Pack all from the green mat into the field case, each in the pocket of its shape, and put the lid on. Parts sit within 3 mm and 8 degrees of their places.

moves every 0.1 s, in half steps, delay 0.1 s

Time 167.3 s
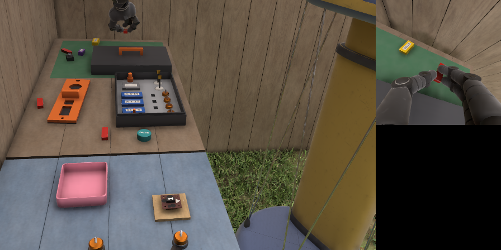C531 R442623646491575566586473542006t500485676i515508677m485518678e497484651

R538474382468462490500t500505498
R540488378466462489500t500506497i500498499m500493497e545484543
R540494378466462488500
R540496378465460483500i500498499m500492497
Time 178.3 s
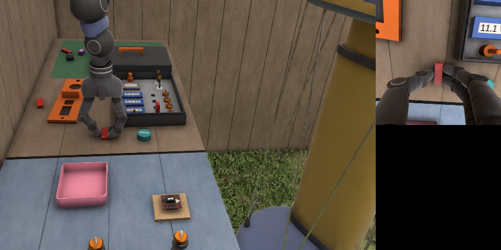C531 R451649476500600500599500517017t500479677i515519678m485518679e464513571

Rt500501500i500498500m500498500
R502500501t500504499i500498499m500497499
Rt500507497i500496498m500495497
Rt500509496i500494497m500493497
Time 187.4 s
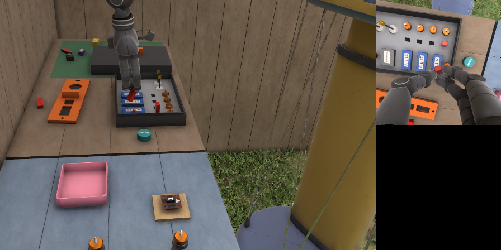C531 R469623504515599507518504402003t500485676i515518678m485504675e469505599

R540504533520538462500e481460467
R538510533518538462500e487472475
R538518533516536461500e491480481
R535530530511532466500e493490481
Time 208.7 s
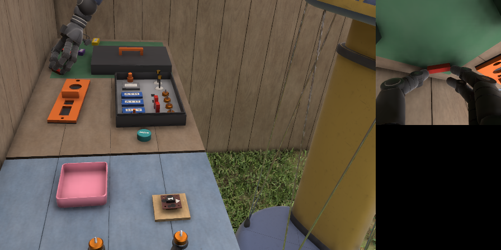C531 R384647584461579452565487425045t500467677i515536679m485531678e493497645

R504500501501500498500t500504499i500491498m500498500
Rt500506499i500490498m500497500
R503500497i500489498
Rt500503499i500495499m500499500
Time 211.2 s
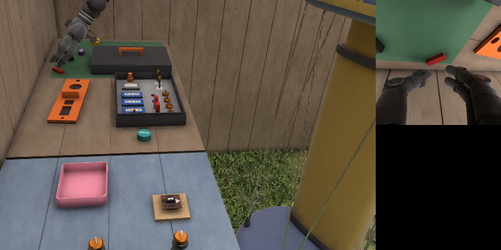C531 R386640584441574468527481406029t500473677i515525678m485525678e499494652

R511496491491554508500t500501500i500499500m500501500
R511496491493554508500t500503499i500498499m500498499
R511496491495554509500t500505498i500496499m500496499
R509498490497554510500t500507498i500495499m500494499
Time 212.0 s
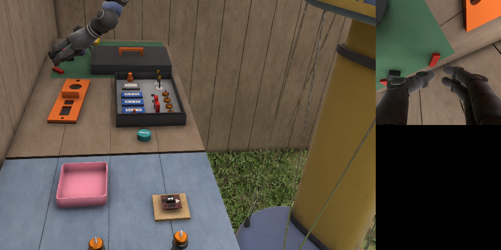C531 R388640582426565517456471415020t500478675i515521677m485520677e490503640

R507500492503552511500
R505500491503548509500
R504504493504540507500
R505510497505530504500
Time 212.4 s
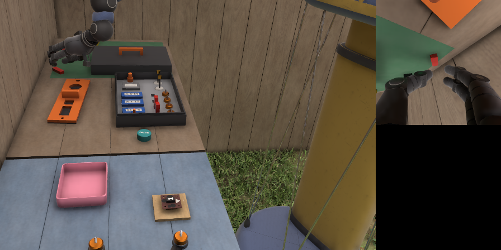C531 R389640580431559542431467435025t500475677i515523678m485523678e486517628

R504510499504520501500
R504504499
hold
hold
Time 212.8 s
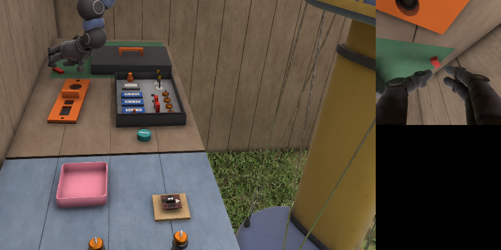C531 R390642581436558551425466443025t500475677i515523678m485523678e485523623

R502498501
R502508499
R504518499501498502500e493502488
R506524500e492502485
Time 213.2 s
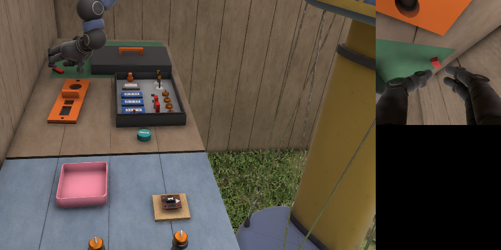C531 R390644580436558551425467443025t500475677i515523678m485523678e485524622

R504522499
R502514499
hold
hold
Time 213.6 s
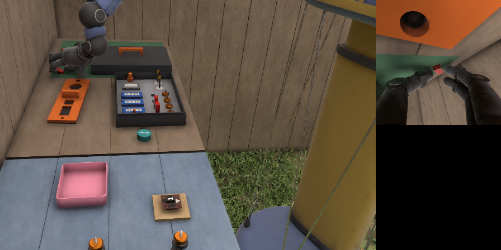C531 R390648581435556551425467442024t500477676i515523678m485523678e484525620

Rt500498501
Rt500502501i500497500m500497500
Rt500503501i500496500m500496500
Rt500504500i500496500
Rt500504500i500496500m500496500
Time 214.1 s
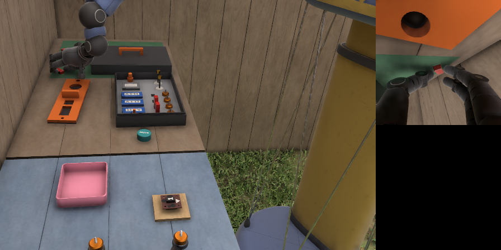C531 R390648581435556551425467442018t500480676i515520678m485520678e484525620

Rt500504500i500496500m500496500
Ri500496500m500496500
Rt500498501i500501500m500496500
Ri500501500m500496501
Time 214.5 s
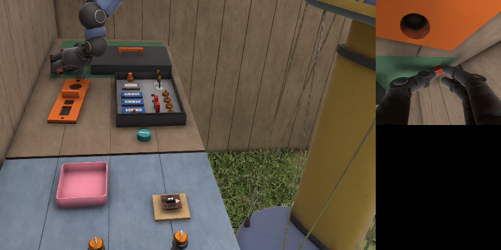C531 R390648581435557551425467442011t500483676i515518678m485516678e484525620

Rm500496501
Rm500495500
Rm500494500
Rt500501500i500498499m500498499
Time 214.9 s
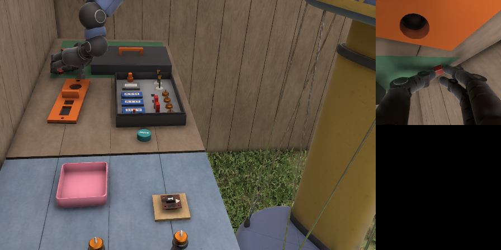C531 R390648581435557551425467442010t500483676i515519678m485511678e484525620

Rt500504499i500495499m500497499
Rt500507498i500493498m500496498
R502494499i500493498m500496498
R503480497t500506498i500493498
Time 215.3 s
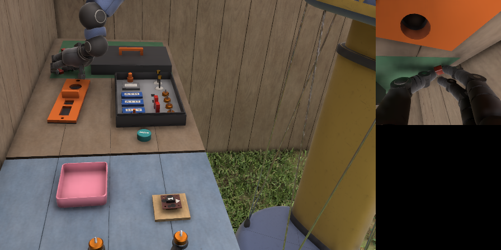C531 R390648581435557551425466442005t500485676i515518678m485507677e484525620

R505460497t500504498
R512436493497498497500t500502500i500495499m500501501
R522416488494494492500t500501500m500502501e509460540
R546408474487488481500e513442554
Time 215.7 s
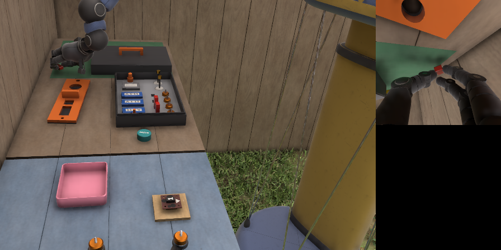C531 R391639580435559549426467442005t500485676i515518678m485506677e486520627

R569412460480482471500t500503499i500495498
R588436452478478462500t500504498i500494498m500499500
R596462446477476458500t500505498m500498499
R597480442476474455500t500506498i500493498
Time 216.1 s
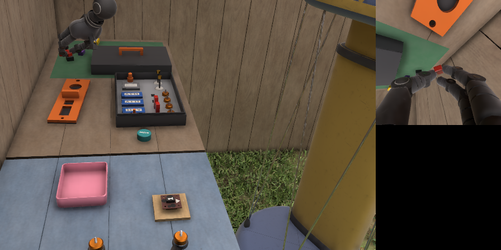C531 R406625571444577531428474435005t500485676i515518678m485506677e491508639

R597490442477472453500t500506498m500498499
R598494440480472450500i500492497
R599494438482472449500t500506498i500491497m500498500e499486504
R596496440484474449500e490492491
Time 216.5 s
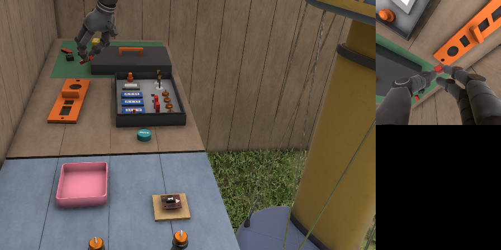C531 R427624558470595509436487425003t500486676i515518679m485504676e493503644

R596496440487474448500
R599496438489472446500
R599498438491472447500
R597498438496472446500e457520435
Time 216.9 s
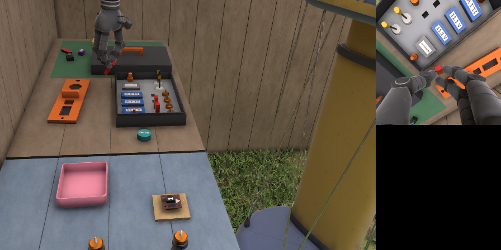C531 R448624545505600498450501414002t500486676i515518679m485503676e489506637

R597502436497472447500e443508413
R595508435501474448500e434494396
R592516438503474451500e432494381
R576528450504478459500e442500384
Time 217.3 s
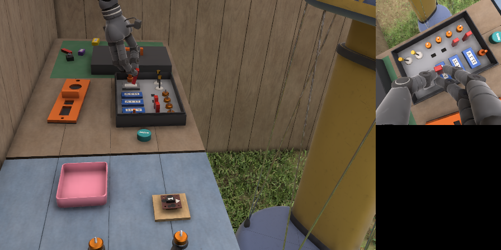C531 R469625532540592501470514406002t500486676i515518679m485503676e476505617

R557540465503484470500e454500398
R532540483501492482500t500505498m500501500e468494427
R512530493e482494457
R504516499t500506498m500500499e490494478
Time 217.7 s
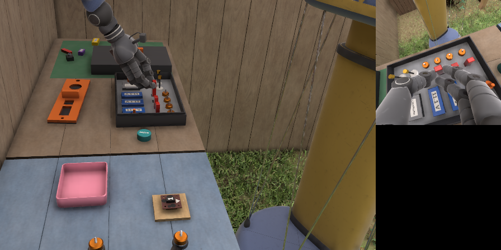C531 R479633526556582508483521404002t500486676i515518679m485503676e470504603

Rt500503499i500493498m500501501e497500491
Rt500501499i500494498m500503501
hold
R502498501t500502499
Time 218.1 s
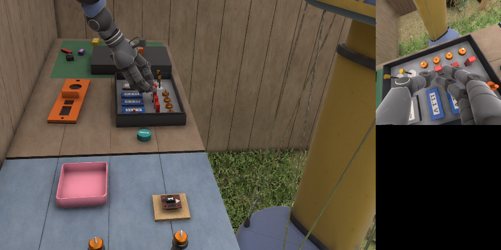C531 R479635526556582508483520404004t500485676i515518679m485505677e469504602

R503500505500506500500i500495498e502498507
R501504509498510499500e504494514
R502506507498508501500e501492509
R504506501
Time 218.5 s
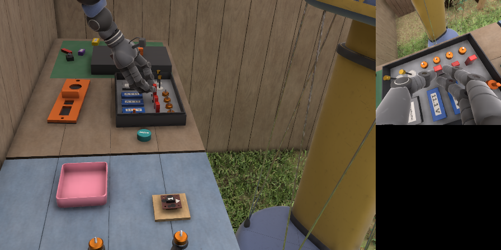C531 R479636527557582504479520404005t500484676i515518678m485506677e470502604

R502506499e495496490
R502506499e498500493
hold
hold
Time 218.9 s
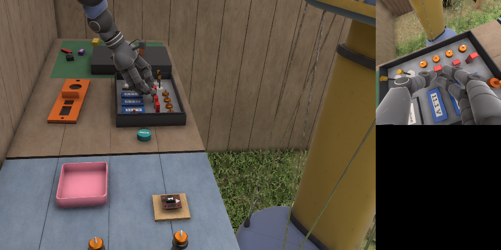C531 R479638527556583504478519404005t500484676i515518678m485506677e469502603

hold
hold
R502498499
R502500499
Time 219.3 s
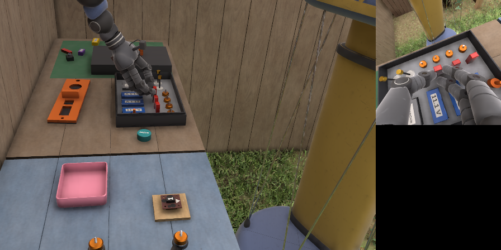C531 R479638527556583504478519404005t500484676i515518678m485506677e469502603

R502504499
R502508501
R502510501
R502506499
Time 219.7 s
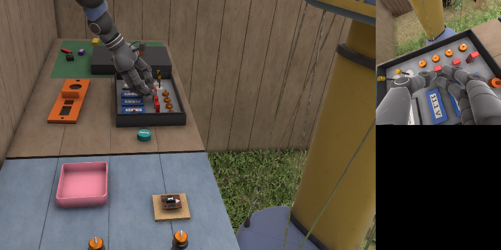C531 R479640527556583504478519404005t500484676i515518678m485506677e469503603

hold
hold
hold
hold
Ri500497499
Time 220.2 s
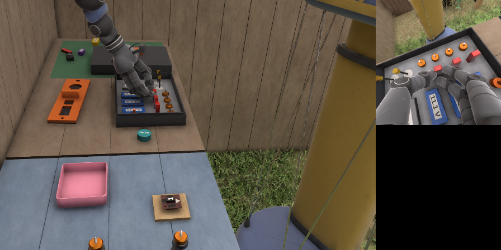C531 R479640527556583504478519404005t500484676i515518678m485506677e469503602

Rt500501500i500499500
Rt500499500i500501500m500501500
Rt500498500i500502500m500503500
Rt500496500i500503500m500504500
